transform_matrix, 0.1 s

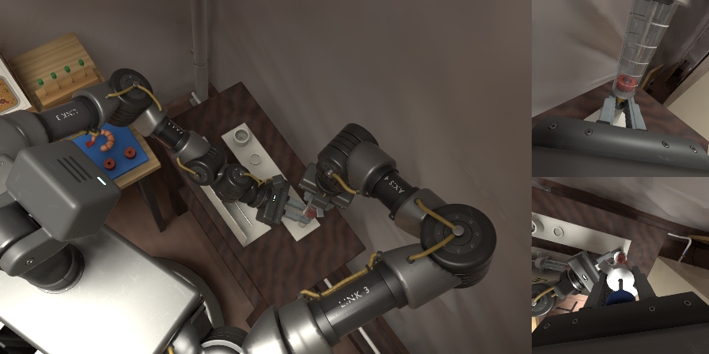R 478 -239 210, 0 0 -100, 13 -99 0, 41. L 475 -234 83, 30 -88 -38, -95 -32 0, 17. Base. Camera 70 -240 1248, 35 12 -93, 55 -83 10
right matrix: 0.992 0.129 0.001 0.478 0.129 -0.992 0.003 -0.239 0.001 -0.003 -1.000 0.210; gripper: 0.041
left matrix: 0.116 -0.948 0.297 0.475 -0.358 -0.319 -0.878 -0.234 0.926 -0.005 -0.376 0.083; gripper: 0.017
base: 0.000 0.000 0.000

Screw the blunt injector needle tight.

right matrix: 0.936 -0.352 0.002 0.477 -0.352 -0.936 0.003 -0.240 0.001 -0.003 -1.000 0.211; gripper: 0.031
left matrix: 0.114 -0.948 0.297 0.475 -0.358 -0.318 -0.878 -0.234 0.927 -0.006 -0.375 0.083; gripper: 0.000
